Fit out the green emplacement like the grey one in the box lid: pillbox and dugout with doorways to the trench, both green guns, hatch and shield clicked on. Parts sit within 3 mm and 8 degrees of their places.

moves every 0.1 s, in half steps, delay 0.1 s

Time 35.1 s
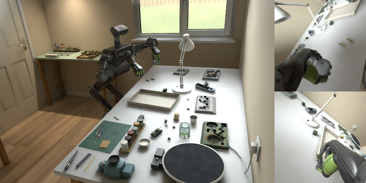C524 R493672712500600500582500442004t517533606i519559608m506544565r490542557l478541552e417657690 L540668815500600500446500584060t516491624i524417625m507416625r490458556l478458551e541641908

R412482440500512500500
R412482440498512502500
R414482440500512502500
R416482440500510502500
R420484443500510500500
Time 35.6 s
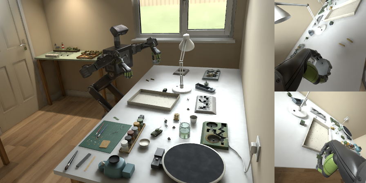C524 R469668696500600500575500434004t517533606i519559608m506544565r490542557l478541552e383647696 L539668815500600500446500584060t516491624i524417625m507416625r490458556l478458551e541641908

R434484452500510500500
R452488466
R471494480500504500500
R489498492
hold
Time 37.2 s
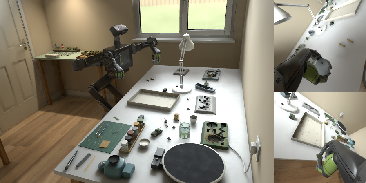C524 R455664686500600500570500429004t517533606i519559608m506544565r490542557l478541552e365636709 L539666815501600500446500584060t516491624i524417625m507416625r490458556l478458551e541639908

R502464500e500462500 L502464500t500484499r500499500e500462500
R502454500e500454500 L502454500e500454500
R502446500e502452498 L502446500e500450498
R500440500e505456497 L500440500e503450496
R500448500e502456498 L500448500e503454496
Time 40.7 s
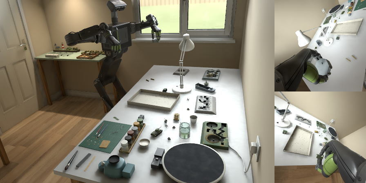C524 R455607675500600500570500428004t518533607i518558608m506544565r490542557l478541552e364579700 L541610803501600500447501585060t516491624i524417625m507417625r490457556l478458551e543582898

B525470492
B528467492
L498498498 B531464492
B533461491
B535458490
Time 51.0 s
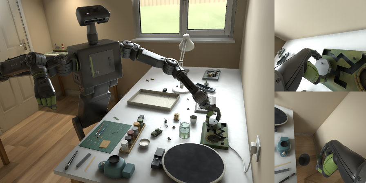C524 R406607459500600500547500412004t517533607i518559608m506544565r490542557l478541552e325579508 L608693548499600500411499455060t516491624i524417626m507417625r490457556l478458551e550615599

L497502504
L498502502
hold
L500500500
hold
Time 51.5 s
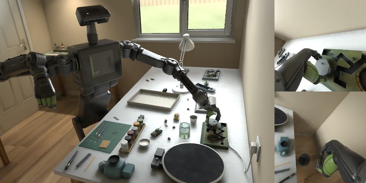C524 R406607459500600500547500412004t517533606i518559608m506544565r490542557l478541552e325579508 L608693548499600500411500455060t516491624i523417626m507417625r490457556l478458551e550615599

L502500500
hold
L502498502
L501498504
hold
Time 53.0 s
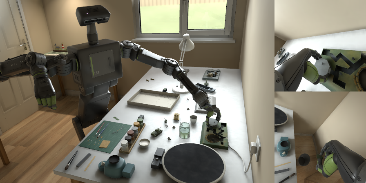C524 R406607459500600500547500412004t517533606i518559608m506544565r490542557l478541552e325579508 L608694548499600500411499455060t514491624i523417626m507417625r490457556l478458551e549616598

hold
hold
Lt502488500i500506500m500505499
Lt500496500i500502500m500502500
Lt500501500i500499500m500499500
Lt500503500i500497500m500497500
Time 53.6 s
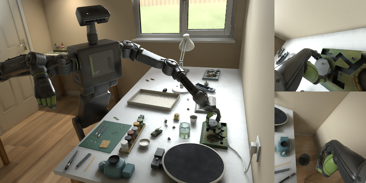C524 R406607459500600500547500412004t517533606i518559608m506544565r490542557l478541552e326579508 L608695548499600500411499455061t514492624i524417626m507416626r490457556l478458551e549617598

Lt500505500i500495500m500495500
Lt500505500i500494500m500494500r500501502l500502504
Lt500502500m500496500r500502506l500501503
Lt501500500r500501504l501502506
L500494502l501500503
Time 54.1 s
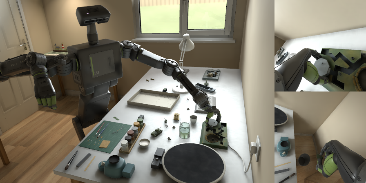C524 R406607459500600500547500412004t517533606i518559608m506544565r490542557l478541552e325579508 L608696548499600500411499455073t514497624i524410626m507410626r490458559l478460553e549617598

L500476502r500500502l500500503
L498460498l500500502
L492462480498510500500r500500502
L486474458498524500500r500500502l500500501
L481488443500532500500r500500502l500500501
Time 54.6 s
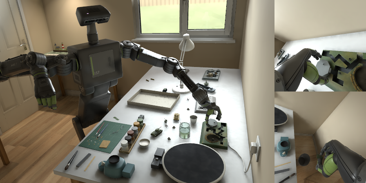C524 R406607460500600500547500412004t517533606i518559608m506544565r490542557l478541552e325579508 L607689545499600500408499460073t515497624i524410626m507409626r490459563l478460558e550614600

L478500436500536500500r500500502e495496473
L481504443498532500500
L488502459498524500500r500501501
L492502478500514500500r500501501l501501501
hold
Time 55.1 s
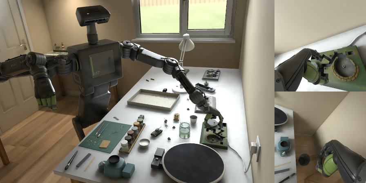C524 R406607459500600500547500412004t517533606i518559608m506544565r490542557l478541552e325579508 L602689530499600500401499486073t515497624i524410626m507409626r490459566l478460559e549613595

hold
hold
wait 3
L499512504t500495500i500504500m500505500
L499526504498500498500
L500528502t500495500i500504500m500505500
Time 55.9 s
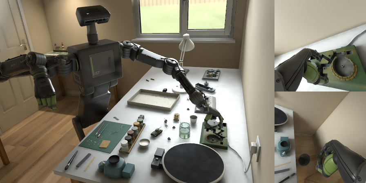C524 R406607459500600500547500412004t517533606i518559608m506544565r490542557l478541552e325579508 L602691530499600500401499487071t515496624i524410626m507410626r490460566l479461560e549614594

L500520502t500496500i500501500
L499514504t501482499i499508500m500509499r500500498l500499498
L500512502t500494500i500503500m500503499r500500499l500500499
Lt500504500i501500500m500498500r500500501l500500501
Lt500509500i501497500r500500501l500500501
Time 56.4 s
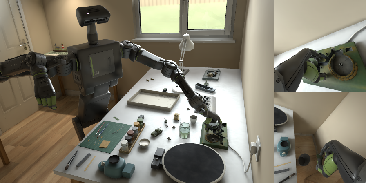C524 R406607459500600500547500412004t517533606i518559608m506544565r490542557l478541552e325579508 L602696530500600499401500487049t515483624i523418626m507420625r490460565l479461559e547617592

Lt500510500
Lt500509500
Lt500507500
L495504505
L486504507
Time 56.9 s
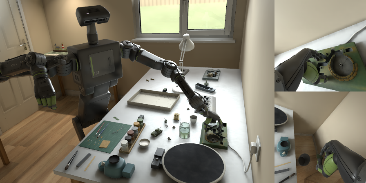C524 R406607459500600500547500412004t517533606i518559608m506544565r490542557l478541552e326579508 L603696530500600499401500487062t515493624i524416626m507416625r490460566l479461560e547617592

L477504512
L471504515t500492500i499503500m500504500r500500499l500500499
L468502516t500489500i499504500m500505500r500500497l500500498
L473498513l501500497
L481488513t498503500i500498500m500498500r500500501l500500501
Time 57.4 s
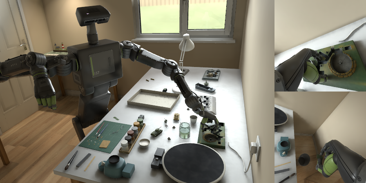C524 R406607459500600500547500412004t517533606i518559608m506544565r490542557l478541552e325579508 L597696532500600499401500487055t516487624i523418626m507418625r490460565l478461559e549617597

L489470506t499507500l500500502
L497458504t499506500
L500460502t500502500e509480506
L500470502e508480502
hold
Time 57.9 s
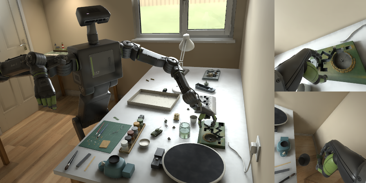C524 R406607459500600500547500412004t517533606i518559608m506544565r490542557l478541552e325579508 L594690534501600499401500487059t515490624i523416626m507416625r490460566l478461559e551613601

L500496502
hold
hold
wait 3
L510510500
L519522496502500500500
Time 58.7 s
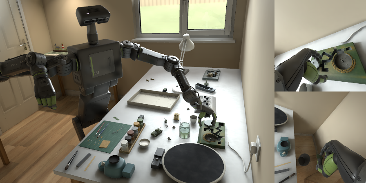C524 R406607459500600500547500412004t517533606i518559608m506544565r490542557l478541552e325579508 L595688533500600499401500487060t515491624i523416626m507416625r490460566l478461559e552612602

L520528494
L518526493
L513522496
L506516501
L502512502
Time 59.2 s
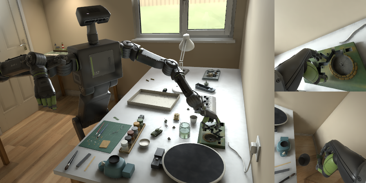C524 R406607459500600500547500412004t517533606i518559608m506544565r490542557l478541552e325579508 L599695532500600500401500487060t515491624i523416626m507416625r490460566l478461559e548616595

L500510502
L498506502
hold
L493506505i501500500
L489506506
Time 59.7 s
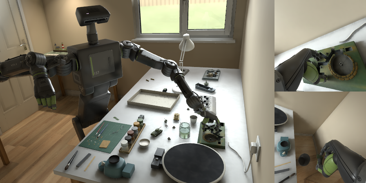C524 R406607459500600500547500412004t517533606i518559608m506544565r490542557l478541552e325579508 L599696532500600500401500487059t515490624i523416626m507416625r490460566l478461559e548617595

L484506509
L480506510t500503500
L479506512
L482506511t500503500i499501499
L486506509t500501500i499503499
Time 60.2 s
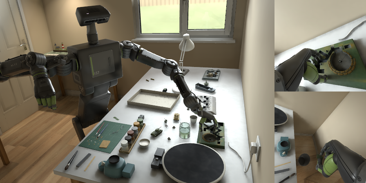C524 R406607459500600500547500412004t517533606i518559608m506544565r490542557l478541552e326579508 L596696533501600500401501487061t515490624i525414626m507416625r490460566l478461559e549617598

L491504506
Lt500499500i499504500
L497502504
L497494504i499504501
L499482506
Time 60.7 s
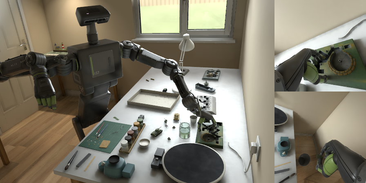C524 R406607459500600500547500412004t517533606i518559608m506544565r490542557l478541552e326579508 L594696533501600500401501487061t515491624i524415625m507416625r490460566l478461559e549617599

L501468504i500501501
L500462502i501499500
L498466502i501498500
L499472504
L500484502i500499500
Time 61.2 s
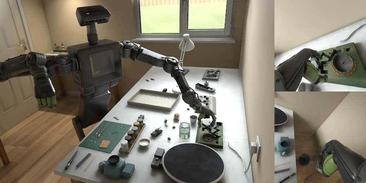C524 R406607459500600500547500412004t517533606i518559608m506544565r490542557l478541552e325579508 L594689534500600500401500487059t515491624i524417625m507416625r490460566l478461559e551614601

hold
hold
hold
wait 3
R500520500 L500476502e506484501
R507540495 L497452505e512472513
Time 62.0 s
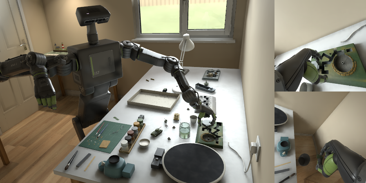C524 R406608459500600500547500412004t517533606i518559608m506544565r490542557l478541552e325579508 L594687534500600500401500487060t515491624i524416625m507416625r490460566l478461559e551613602

R529538469500504498500 L484438527500512500500e519468551
R551526441500506498500 L469440551500526500500e521464588
R564514425500506498500 L459452571500536502500e516460613
R569504422500508498500 L450470586500542502500
R569496422499508496500 L445478593500546502500
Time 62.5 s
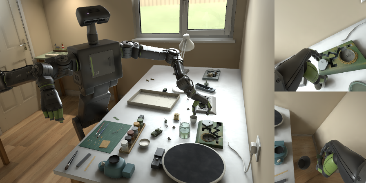C524 R418616445502600501544501410004t517533606i518559608m506544565r490542557l478541552e335587495 L586673546500600500400500508060t515491624i524416625m507416625r490460566l478461559e556604619

R569496422499508496500 L442480595500546502500
R567496421498508498500 L443480593500546500500
R567496420498508498500 L443482591502546500500
R567496418498508498500e596506460 L446482587502544502500
R567498420498508498500 L450484580500540502500
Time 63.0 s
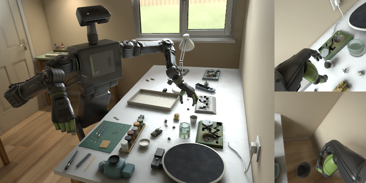C524 R437616423505600502537500407004t517533606i518559608m506544565r490542557l478541552e360598478 L571668571501600500413501549060t515491624i524416625m507416625r490460566l478461559e549594653

R564496423499508496500 L461486562500532502500
R559498430499508496500 L473490542500522502500
R544496443498506498500 L486494520
R528496461 L495498507500502500500
R512496482
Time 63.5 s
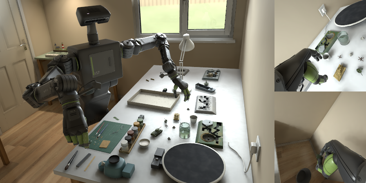C524 R453616405507600503531501405004t517533606i518559608m506544565r490542557l478541552e385597472 L564666582500600500425501566060t515491624i524416625m507416625r490460566l478461559e539586669

R501496496
hold
hold
hold
L500498500
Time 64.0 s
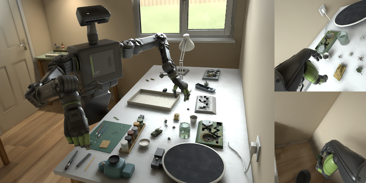C524 R454616403507600502531500405004t517533606i518559608m506544565r490542557l478541552e388596472 L564666583500600500425501566060t515491624i524416625m507416625r490460566l478461559e539586670

R498498502 L500498500
L500498500
hold
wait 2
B500500505
B500501514
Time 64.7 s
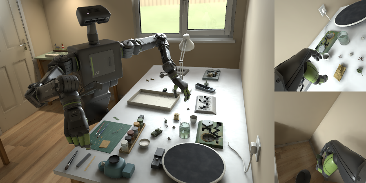C524 R454616403507600502531500405004t517533606i518559608m506544565r490542557l478541552e388596472 L564666583500600500425501566060t515491624i524416625m507416625r490460566l478461559e539586669

R498496502 B501501525
B501501535
B501502544
B502502551
B502502558
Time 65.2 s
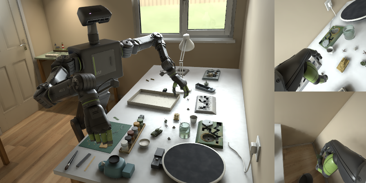C524 R470616406507600503539500408004t517533606i518559608m506544565r490542557l478541552e401596468 L565666594500600500420500560060t515491624i524416625m507416625r490460566l478461559e531586681

B502503565
B502503571
B502503575
B502503577
B502503579
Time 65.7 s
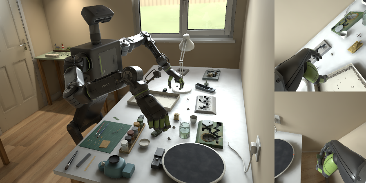C524 R516616422506600504560500420004t517533606i518559608m506544565r490542557l478541552e436596465 L562666627500600500408500538060t515491624i524416625m507416625r490460566l478461559e507586704

B502503579
B503503577
B503503574
B502503570
B501503566
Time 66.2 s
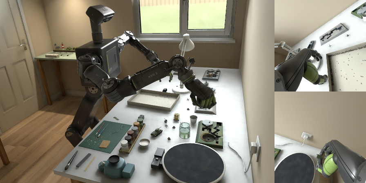C524 R569615459504600506583500444004t517533606i518559608m506544565r490542557l478541552e475596473 L546666669501600500400501506060t515491624i524416625m507416625r490460566l478461559e473586722

B502502560
B502502552
B501502543
B501501534
B501501525
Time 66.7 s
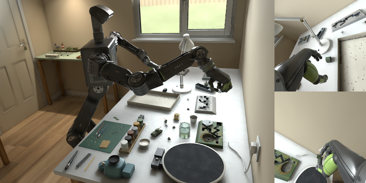C524 R596615493503600507593500463004t517533606i518559608m506544565r490542557l478541552e501596486 L528666693501600500401501485060t515491624i524416625m507416625r490460566l478461559e445586729

B500501516
hold
hold
hold
hold
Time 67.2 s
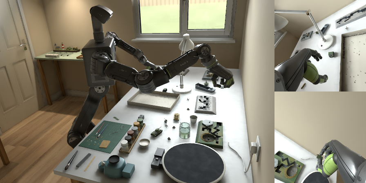C524 R601615502503600507595500468004t517533606i518559608m506544565r490542557l478541552e507596490 L523666698501600500402501480060t515491624i524416625m507416625r490460566l478461559e438586729

R498500500
hold
hold
R498502500
R498520500
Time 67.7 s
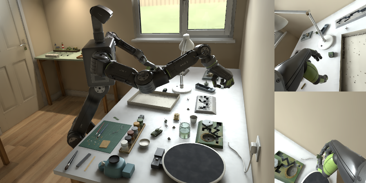C524 R601616502503600507595500468004t517533606i518559608m506544565r490542557l478541552e507596490 L523666698500600500402500480060t515491624i524416625m507416625r490460566l478461559e438586729

R498540500
R498560500
R500574502498502500500
R500580502
R499578504498500502500
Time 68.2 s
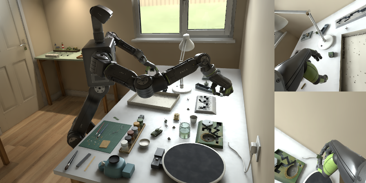C524 R601629502503600506595500467004t517533606i518559608m506544565r490542557l478541552e505602489 L523666698500600500402500480060t515491624i524416625m507416625r490460566l478461559e438586729

R499578504
R499580504498502500500
R498580502
R498578502e496526507
R500578502498500500500
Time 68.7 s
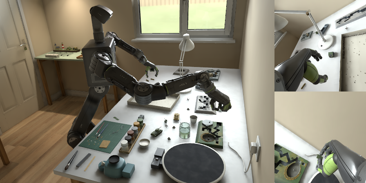C524 R602649503502600505594500467004t517533606i518559608m506544565r490542557l478541552e503612491 L523666698500600500402500480060t515491624i524416625m507416625r490460566l478461559e438586729

R500578502498500502500
R498580502
R500578502498502500500
R500578502
R500578502498502500500
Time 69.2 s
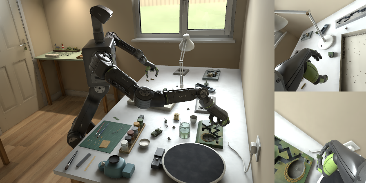C524 R602674504501600503594500466004t517533606i518559608m506544565r490542557l478541552e503619496 L523666698500600500402500480060t515491624i524416625m507416625r490460566l478461559e438586729

R500576502
R500572502498500500500
R498558502
R498540502
R498518500
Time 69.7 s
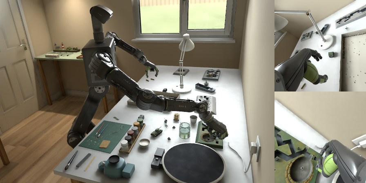C524 R602694504500600502594500465004t517533606i518559608m506544565r490542557l478541552e505626505 L523666698500600500402500480060t515491624i524416625m507416625r490460566l478461559e438586729

R498504500
R498498498
hold
hold
hold
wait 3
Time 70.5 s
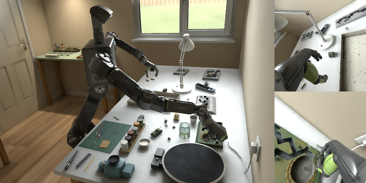C524 R603697504501600502594500465004t517533606i518559608m506544565r490542557l478541552e506627507 L523666698500600500402500480060t515491624i524416625m507416625r490460566l478461559e438586729

R497502493500502500500
R496506491502504500500
R497508493
R498510498
R498506500
R498502502
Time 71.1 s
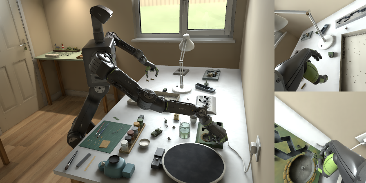C524 R602699503500600502593500464004t517533606i518559608m506544565r490542557l478541552e506627508 L523666698500600500402500480060t515491624i524416625m507416625r490460566l478461559e438586729

hold
R498500500
hold
hold
Rt501502498i501497499
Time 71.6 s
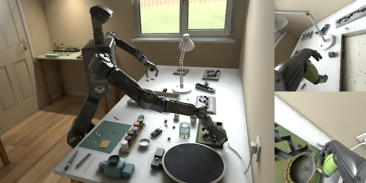C524 R602700503500600502593500464004t517533606i518559608m506544565r490542557l478541552e507627509 L523666698500600500402501480060t515491624i524416625m507416625r490460566l478461559e438586729

Rt500501500i500499500
Rt500499500i500501500
Rt500496501i500503500
Rt500496500i500504500
R496498497t500498500i499504500m500499504r500500502l500499502
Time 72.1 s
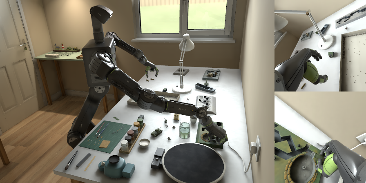C524 R603700503500600502593500464006t517532607i518560608m506544565r490542557l478541552e507627509 L523666698500600500402500480060t515491624i524416625m507416625r490460566l478461559e438586729

hold
hold
R498498500r500499501l501500501
R498494500r500499501
R498488500
